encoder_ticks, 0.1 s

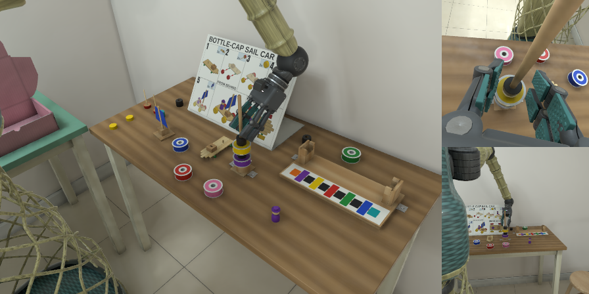R joints 109 18 -24 84 16 -73 -14, 561 -528 150, -63 35 -70, 49 87 -1, 45. Torso joints 802. Camera -153 -947 721, 65 46 -61, 53 -85 -7
3282,2250,1770,3002,2231,1216,1887,45,802

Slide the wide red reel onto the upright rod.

3294,2236,1764,2969,2216,1179,1878,45,801
